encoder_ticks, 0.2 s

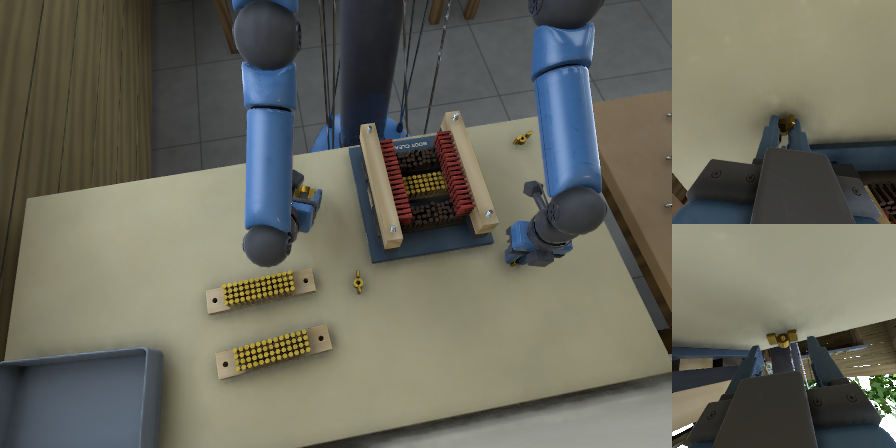R joints 13 25 37 7 -111 8, 362 -253 35, -71 29 -64, -37 -93 0, 65. L joints -6 28 45 0 -73 -9, 570 162 16, 0 0 -100, -26 -97 0, 17. Torso joints 809. Base. Camera 757 -234 789, -38 5 -92, 17 99 -1
2195,2336,2465,2133,781,2144,65,1977,2362,2562,2046,1220,1948,17,809,0,0,2048

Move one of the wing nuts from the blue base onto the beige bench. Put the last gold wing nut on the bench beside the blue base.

2195,2332,2446,2137,805,2147,64,1976,2363,2560,2046,1221,1948,57,809,0,0,2048
